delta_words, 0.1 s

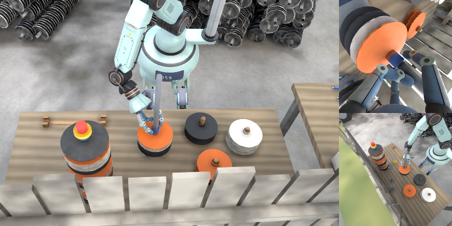R 15 1174 794, 56 61 -56, 43 -79 -43, 43, tips 0 28 102, 27 12 149, -28 13 149. Base. Camera 1335, 6 80 59, 100 -7 0

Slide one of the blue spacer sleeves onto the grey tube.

R right 0 open 9t500500499i506505499m495504498
